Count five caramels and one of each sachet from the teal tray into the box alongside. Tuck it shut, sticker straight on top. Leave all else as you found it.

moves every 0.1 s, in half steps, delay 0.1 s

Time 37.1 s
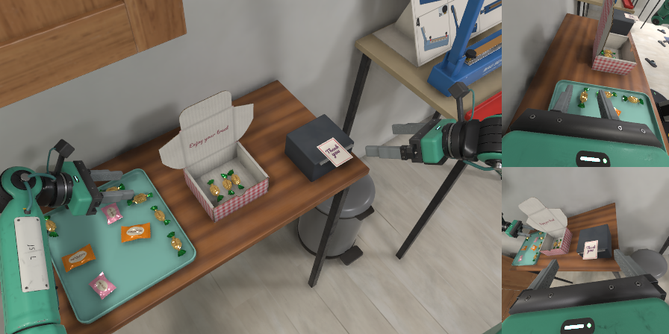C555 R565669390427552544564528571110e668708376 L431694377568557546557500418049e431675267

L503500499
hold
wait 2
L508518501500498500491
L516538503
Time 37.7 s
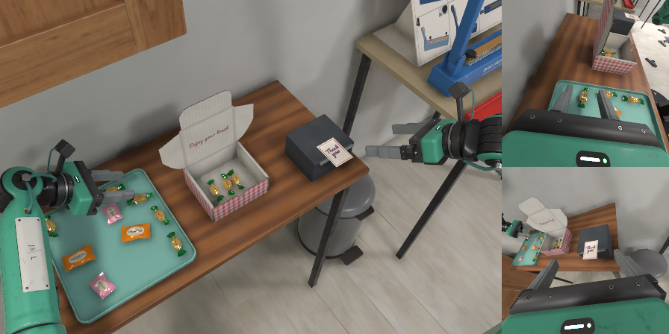C555 R565669390427552544564528571110e668708376 L431695377567557546557500418048e431676267

L517548505
L517546505502498501500
L520542504
L516538503500498500500e502514501
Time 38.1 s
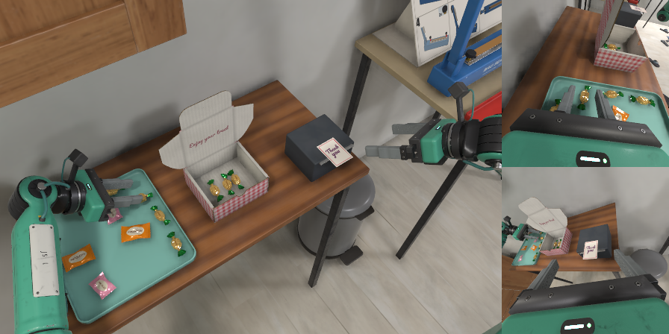C555 R565670390427552544564528571110e668708376 L435705379567558548558500419040e431682265

L508520502
L503504499
hold
L501498498500500500476
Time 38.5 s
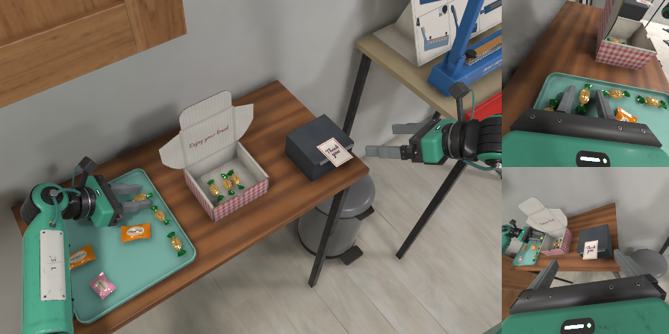C555 R565669390427552544564528571110e668708376 L436709380566558548559500419040e431682265

hold
hold
hold
hold
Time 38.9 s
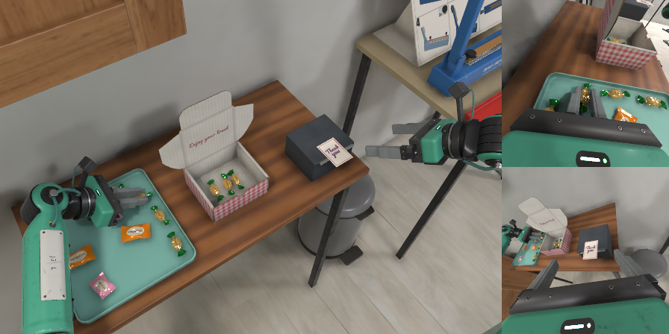C555 R565670390427552544564528571110e668708376 L436709380566558548559500419018e431682265

hold
L497478497497490501500
L492456493495478503500
L495444490493470502500
L507448492493466502500
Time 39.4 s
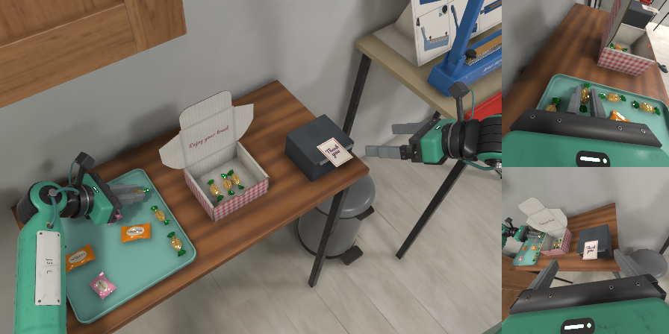C555 R565669390427552544564528571110e668708376 L435702379558560555570498428018e428678259

L523454493491464501500
L536466493491464501500
L551478493491464503500
L563484493491464503500
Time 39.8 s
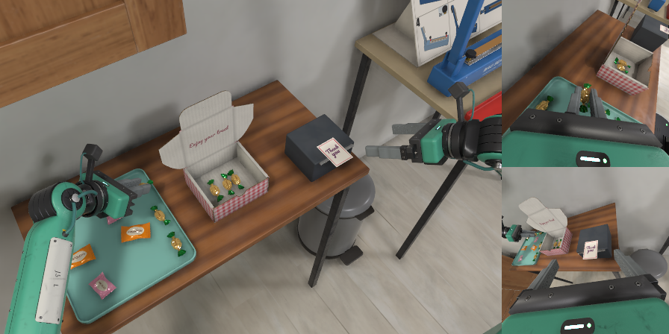C555 R565669390427552544564528571110e668708376 L443695378540565564587495450018e425670250

L569486493491464501500
L567490494491464501500
L564492497491464501500
L563492501491464503500
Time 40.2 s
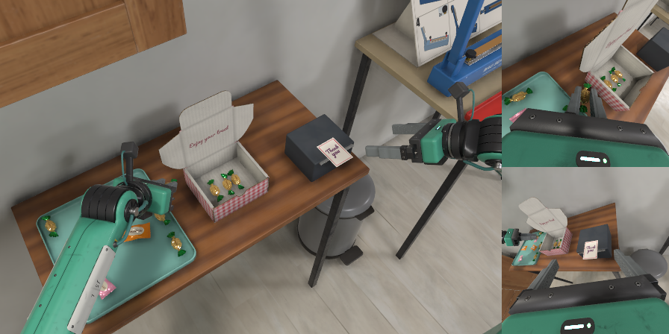C555 R565669390427552544564528571110e668708376 L458692377521570568597494476018e425658249

L561492505491464503500
L564492510491464501500e528444551
L564494516491464501500
L564494523491464503500
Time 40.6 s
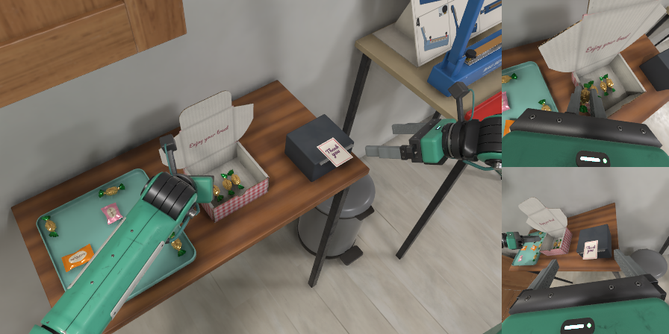C555 R565669390427552544564528571110e668708376 L472691380501575566600495503018e431646260

L562498530491464503500
L556500535491464501500
L548506534491464501500
L538516531492466504500
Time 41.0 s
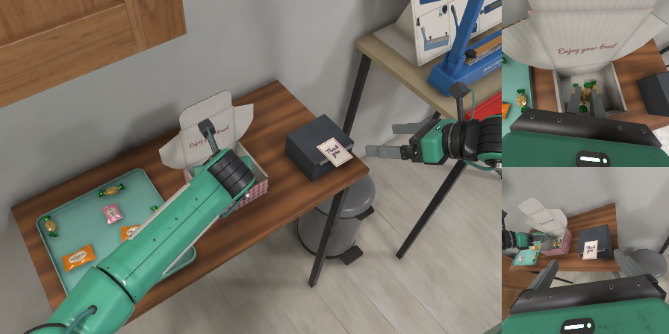C555 R565670390427552544564528571110e668708376 L484692388483579558595498531018e443640278

L530536531495476503500e551500564
L523554528497488501500
L510560522
L498554514500498500516
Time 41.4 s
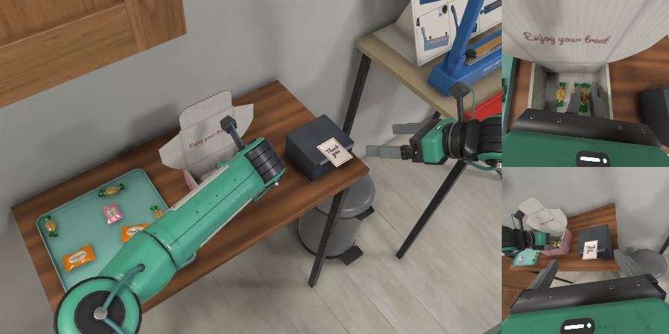C555 R565670390427552544564529571110e668708376 L489703394475581553591501542018e451643289

L496530505
hold
hold
hold
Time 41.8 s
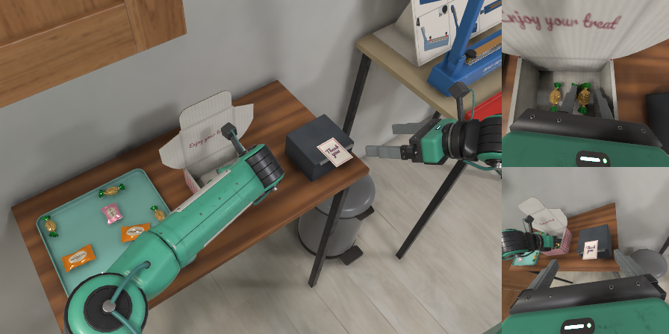C555 R565670390427552544564529571110e668708376 L489707395475581553591500543034e452645290

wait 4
L499498497
hold
hold
L501472490
L502444480500500500503
L493430462504500501500
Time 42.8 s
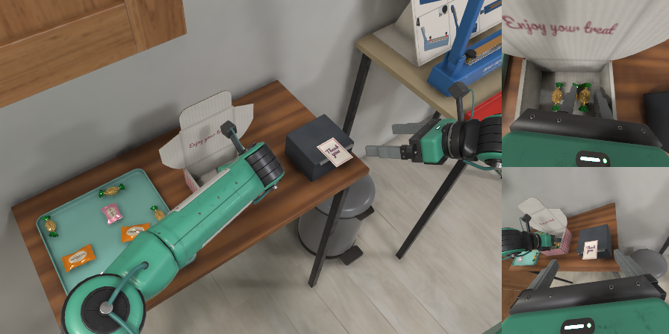C555 R565670390427552544564529571110e668708376 L489701393475581553591500542037e451642288

L482436444506498502500e474460450
L466458428507494504500
L454484420511492506505
L446500418513494506500
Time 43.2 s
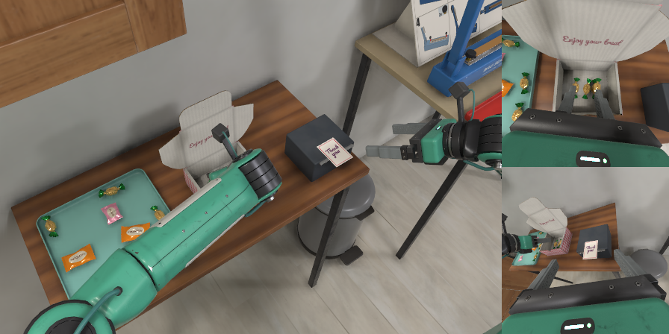C555 R565670390427552544564529571110e668708376 L483692379470576557589500546042e443636275

L445504415513494506504
L447504416510492507500e460504422
L448504418510492507503e464506421
L448506418511494506500e465514418
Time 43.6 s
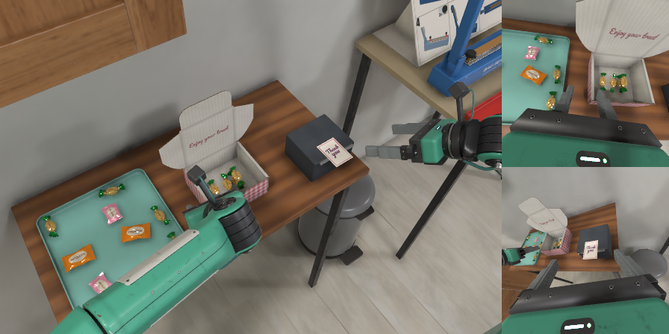C555 R565670390427552544564529571110e668708376 L471693361463569563586501550049e433637256

L448506420511494506500
L458502434509494505500
L472504451505496504500
L485502474
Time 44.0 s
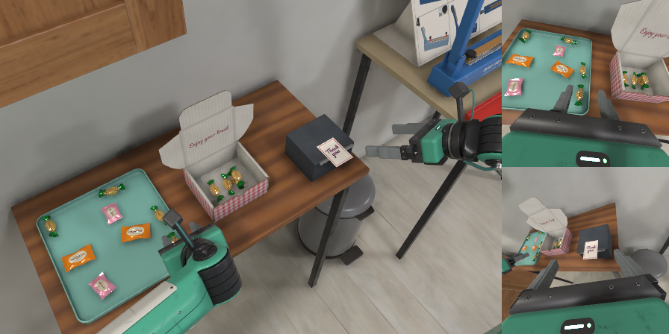C555 R565669390427552544564528571110e668708376 L461694347459563566585500553049e427642240

L496500492500498500500
hold
hold
hold
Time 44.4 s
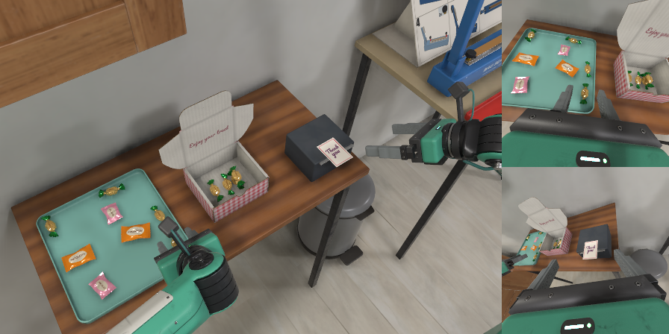C555 R565670390427552544564528571110e668708376 L461694346458563565584500554049e426642239

hold
L496516507502500501478
L493536515e498516518
L490546518500502500500e500518521
L490544518e498524520
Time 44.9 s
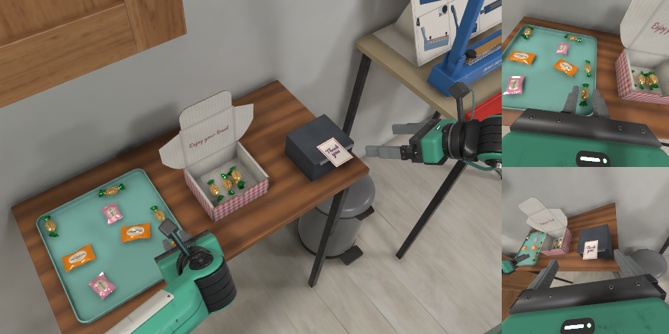C555 R565670390427552544564528571110e668708376 L459701349458563566584500554027e426645242

L492542518e498522520
L493538515
L496522507
L499504502
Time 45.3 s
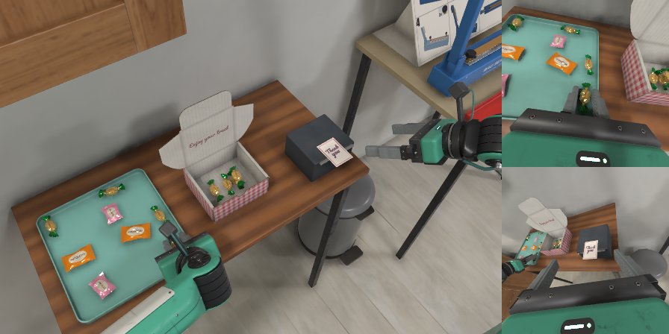C555 R565670390427552544564528571110e668708376 L457709353458563566584500554027e426649245

hold
L501498498500502500488
L501498498
hold
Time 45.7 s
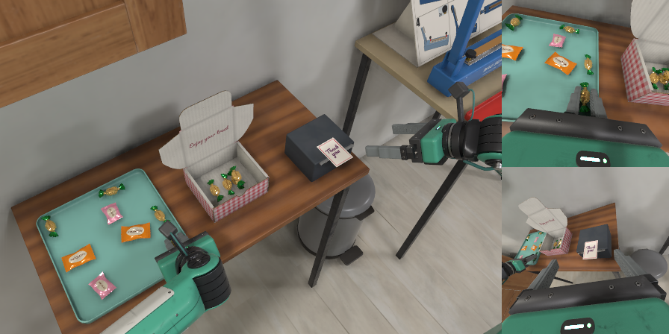C555 R565669390427552544564528571110e668708376 L457709353459563566585500553018e426649245

hold
L501498498500500500496
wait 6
L507468492498500499500
L511436485495502496500
L518412485489504494500e512442481
